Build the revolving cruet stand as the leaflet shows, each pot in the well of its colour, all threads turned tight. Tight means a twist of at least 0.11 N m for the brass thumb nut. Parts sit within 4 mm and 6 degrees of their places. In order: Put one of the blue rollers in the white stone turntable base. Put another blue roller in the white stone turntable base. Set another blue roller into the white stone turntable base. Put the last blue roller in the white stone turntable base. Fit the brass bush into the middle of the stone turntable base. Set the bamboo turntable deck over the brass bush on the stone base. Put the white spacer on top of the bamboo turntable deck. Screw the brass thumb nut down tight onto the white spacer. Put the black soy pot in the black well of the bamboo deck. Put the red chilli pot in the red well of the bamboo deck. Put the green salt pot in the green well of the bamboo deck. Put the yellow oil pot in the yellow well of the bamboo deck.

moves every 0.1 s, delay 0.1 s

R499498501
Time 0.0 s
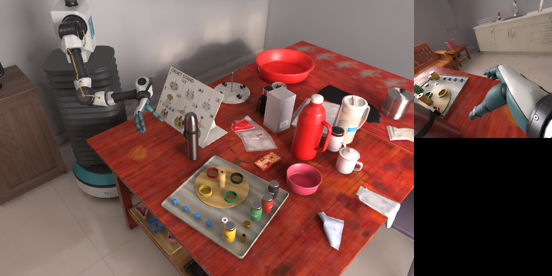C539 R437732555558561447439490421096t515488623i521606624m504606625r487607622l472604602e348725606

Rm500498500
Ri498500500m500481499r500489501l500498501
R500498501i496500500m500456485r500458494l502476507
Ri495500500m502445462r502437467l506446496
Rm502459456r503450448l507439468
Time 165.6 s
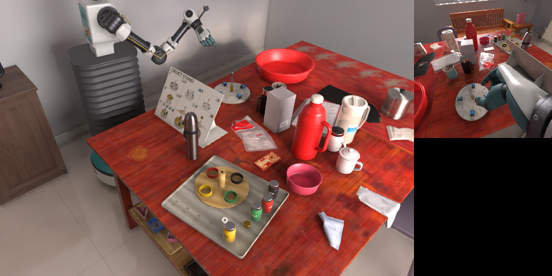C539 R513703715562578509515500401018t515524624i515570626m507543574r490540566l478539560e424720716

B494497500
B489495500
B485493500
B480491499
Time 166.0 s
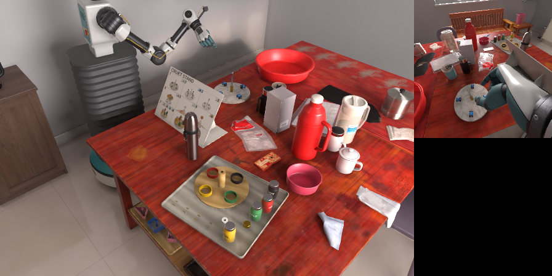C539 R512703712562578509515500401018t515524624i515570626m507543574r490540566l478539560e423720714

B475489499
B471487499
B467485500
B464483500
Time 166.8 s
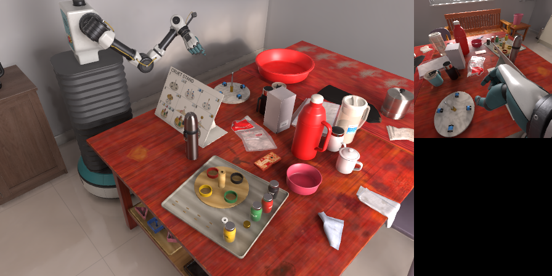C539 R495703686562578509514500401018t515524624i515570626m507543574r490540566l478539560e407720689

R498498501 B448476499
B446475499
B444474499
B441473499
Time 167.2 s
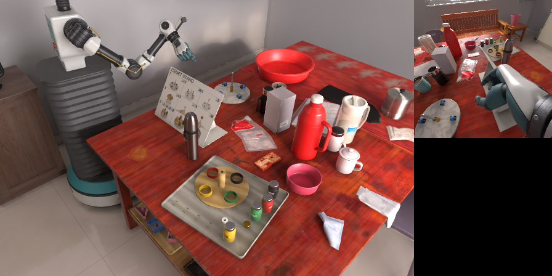C539 R482703666562578509514500401018t515524624i515570626m507543574r490540566l478539560e394720670

B441473499
B440473499
B440473498
B440473498
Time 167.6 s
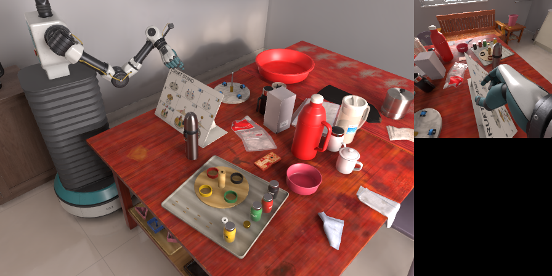C539 R466703642563578509514500401018t515524624i515570626m507543574r490540566l478539560e379720647

B440472499
B440472499
B442473499
B444475499
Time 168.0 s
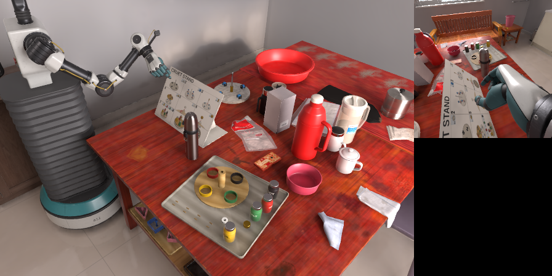C539 R451703619563578508513500401018t515524624i515570626m507543574r490540566l478539560e363720624

B446475499
B447476499
B450477499
B452479499
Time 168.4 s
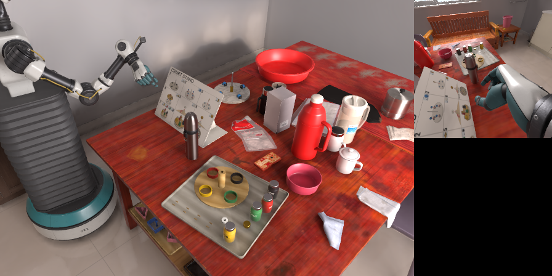C539 R437703599563578508513500401018t515524624i515570626m507543574r490540566l478539560e349720604

B457480499
B460481499
B463483499
B466485500
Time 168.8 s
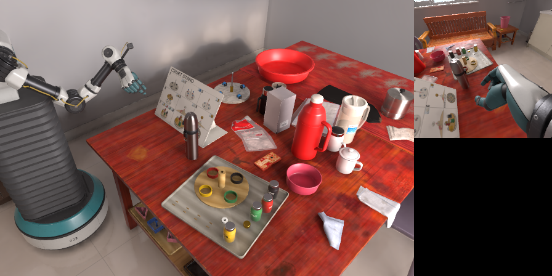C539 R425703582563578508513500401018t515524624i515570626m507543574r490540566l478539560e337720587

B471487500
B475488500
B480491499
B484493499
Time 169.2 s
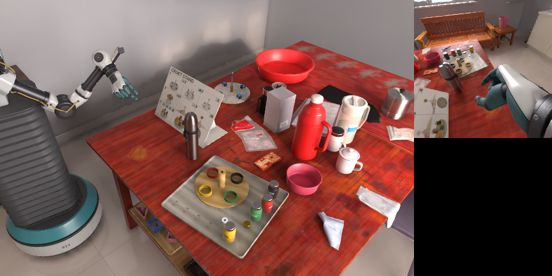C539 R418703571563577508513500401018t515524624i515570626m507543574r490540566l478539560e329720575

B489495500
B494497500
B498498500
B499497501
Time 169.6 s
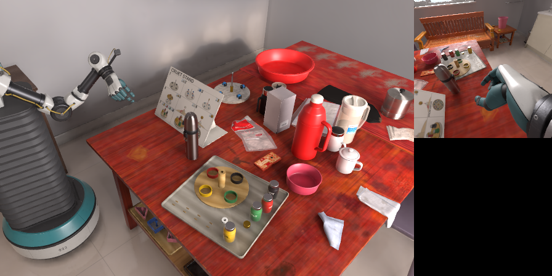C539 R415703567563577508513500401018t515524624i515570626m507543574r490540566l478539560e326720570

B499492504
B499487506
B498482508
B497477509
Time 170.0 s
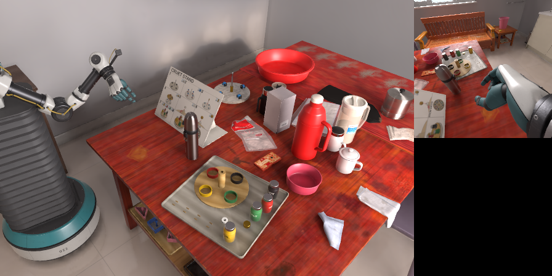C539 R417703566563578508514500401018t515524624i515570626m507543574r490540566l478539560e328720568

B496472511
B496468513
B496464516
B495460517
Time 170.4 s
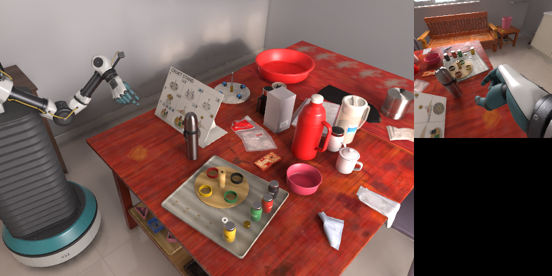C539 R422703561562578511517500401018t515524624i515570626m507543574r490540566l478539560e332720560

B495457518
B495454519
B495452521
B494449522
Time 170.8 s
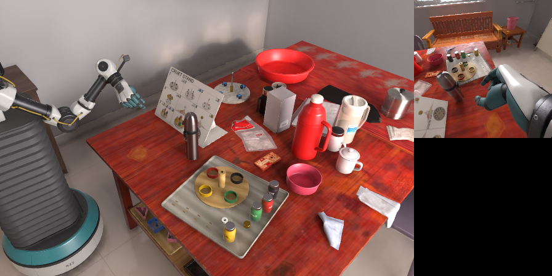C539 R431703553562578514522500403018t515524624i515570626m507543574r490540566l478539560e341720549

B494446523
B494444523
B494444524
B493443524
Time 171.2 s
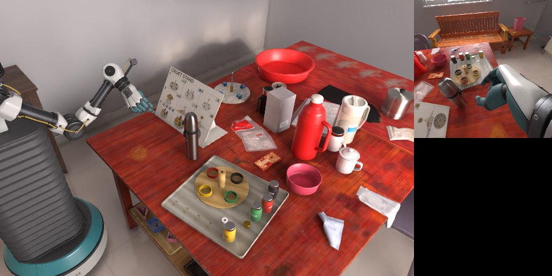C539 R442703545560578518529500404018t515524624i515570626m507543574r490540566l478539560e352720535

B493442524
B494442524
B494444524
B494444524
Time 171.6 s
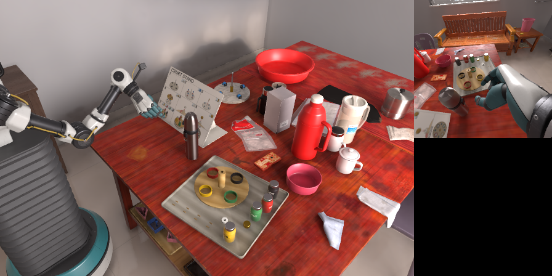C539 R454703537559578522535500406018t515524624i515570626m507543574r490540566l478539560e365720521

B494445523
B494447522
B494450521
B495453520
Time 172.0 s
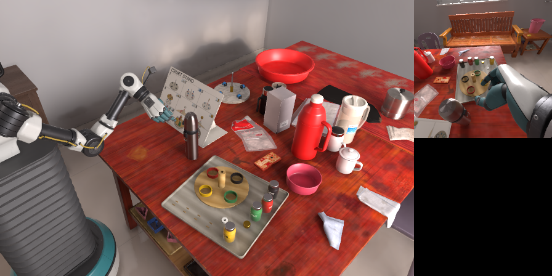C539 R466703530557578526541500409018t515524624i515570626m507543574r490540566l478539560e378720508

B495456519
B495459518
B495462516
B496467514
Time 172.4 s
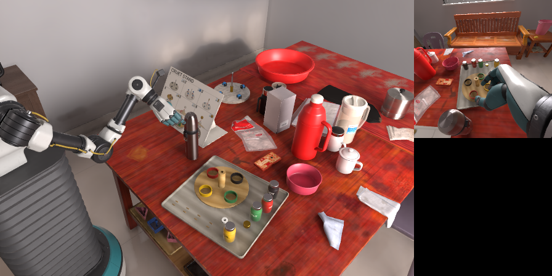C539 R475703526556578529546500411018t515524624i515570626m507543574r490540566l478539560e389720499

B497471512
B497476510
B497480508
B498485507
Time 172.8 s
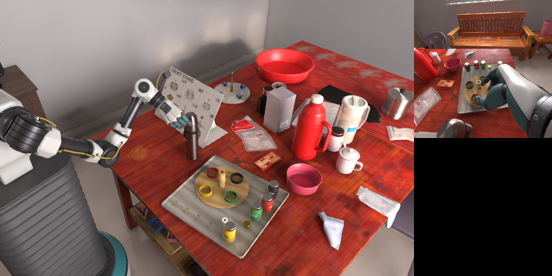C539 R482703523555578531549500413018t515524624i515570626m507543574r490540566l478539560e397720492

B499489505
hold
hold
hold
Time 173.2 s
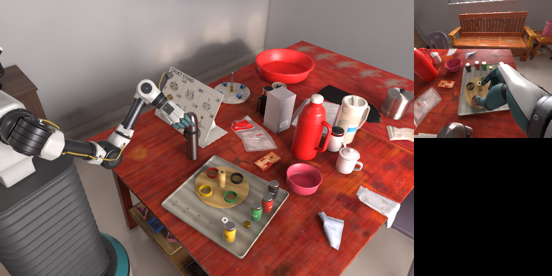C539 R484703522555578532550500414018t515524624i515570626m507543574r490540566l478539560e400720490

hold
hold
hold
hold
